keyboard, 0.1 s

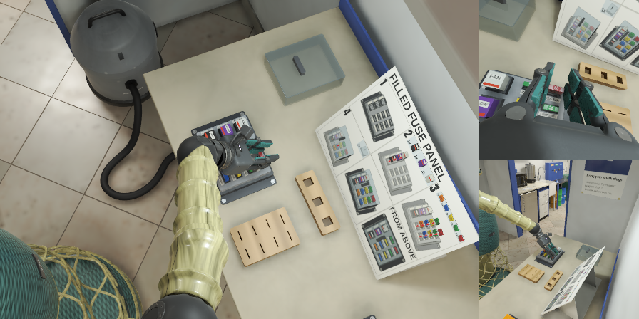R 91 1204 456, 68 68 28, 39 0 -92, 28. Camera 1297, 2 94 34, 100 -2 0

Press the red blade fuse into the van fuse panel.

> s1 x28
